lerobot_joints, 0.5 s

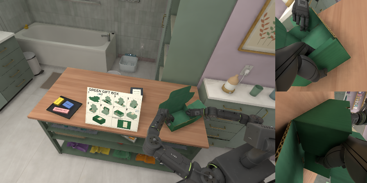R joints 66 56 -77 111 57 -26 -47, 578 -125 45, 82 4 -57, -5 100 0, 0, tips 13 36 104, 22 46 105, 5 45 105, -9 36 47, -18 35 42. L joints 94 40 -103 90 115 -52 -41, 535 93 32, 0 4 -100, -15 99 4, 10, tips 13 -31 102, 17 -52 104, 3 -54 104, -10 -60 101, -23 -56 92. Torso joints 611. Base. Camera 9 671 1074, 64 -32 -70, -38 -92 8
{"right_j1.pos": 65.6, "right_j2.pos": 56.0, "right_j3.pos": -77.3, "right_j4.pos": 111.4, "right_j5.pos": 56.8, "right_j6.pos": -26.0, "right_j7.pos": -47.5, "right_grip.pos": 0, "right_thumb_x.pos": 12.9, "right_thumb_y.pos": 35.8, "right_thumb_z.pos": 104.1, "right_index_x.pos": 22.4, "right_index_y.pos": 45.7, "right_index_z.pos": 105.3, "right_middle_x.pos": 4.6, "right_middle_y.pos": 44.7, "right_middle_z.pos": 105.2, "right_ring_x.pos": -8.6, "right_ring_y.pos": 36.0, "right_ring_z.pos": 46.9, "right_little_x.pos": -18.3, "right_little_y.pos": 35.2, "right_little_z.pos": 42.4, "left_j1.pos": 94.0, "left_j2.pos": 39.6, "left_j3.pos": -102.5, "left_j4.pos": 90.2, "left_j5.pos": 114.8, "left_j6.pos": -51.6, "left_j7.pos": -40.5, "left_grip.pos": 12, "left_thumb_x.pos": 12.7, "left_thumb_y.pos": -30.6, "left_thumb_z.pos": 102.0, "left_index_x.pos": 17.2, "left_index_y.pos": -51.8, "left_index_z.pos": 103.9, "left_middle_x.pos": 3.5, "left_middle_y.pos": -54.5, "left_middle_z.pos": 104.0, "left_ring_x.pos": -10.4, "left_ring_y.pos": -60.1, "left_ring_z.pos": 101.5, "left_little_x.pos": -23.1, "left_little_y.pos": -56.4, "left_little_z.pos": 91.8, "t1.pos": 611.4, "forward.pos": 0.0, "left.pos": 0.0, "turn_left.pos": 0.0}

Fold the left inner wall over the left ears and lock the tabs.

{"right_j1.pos": 65.1, "right_j2.pos": 56.0, "right_j3.pos": -77.2, "right_j4.pos": 111.3, "right_j5.pos": 56.1, "right_j6.pos": -25.4, "right_j7.pos": -47.5, "right_grip.pos": 0, "right_thumb_x.pos": 15.5, "right_thumb_y.pos": 67.8, "right_thumb_z.pos": 85.1, "right_index_x.pos": 16.4, "right_index_y.pos": 30.6, "right_index_z.pos": 98.2, "right_middle_x.pos": 4.1, "right_middle_y.pos": 29.8, "right_middle_z.pos": 96.1, "right_ring_x.pos": -9.0, "right_ring_y.pos": 35.4, "right_ring_z.pos": 46.7, "right_little_x.pos": -17.9, "right_little_y.pos": 35.2, "right_little_z.pos": 42.3, "left_j1.pos": 90.1, "left_j2.pos": 43.0, "left_j3.pos": -98.8, "left_j4.pos": 90.7, "left_j5.pos": 118.6, "left_j6.pos": -49.3, "left_j7.pos": -46.8, "left_grip.pos": 0, "left_thumb_x.pos": 13.7, "left_thumb_y.pos": -49.5, "left_thumb_z.pos": 94.6, "left_index_x.pos": 17.2, "left_index_y.pos": -39.3, "left_index_z.pos": 99.6, "left_middle_x.pos": 3.4, "left_middle_y.pos": -47.3, "left_middle_z.pos": 101.6, "left_ring_x.pos": -10.4, "left_ring_y.pos": -56.9, "left_ring_z.pos": 101.3, "left_little_x.pos": -23.1, "left_little_y.pos": -52.0, "left_little_z.pos": 91.8, "t1.pos": 611.3, "forward.pos": -0.1, "left.pos": 0.1, "turn_left.pos": 0.0}
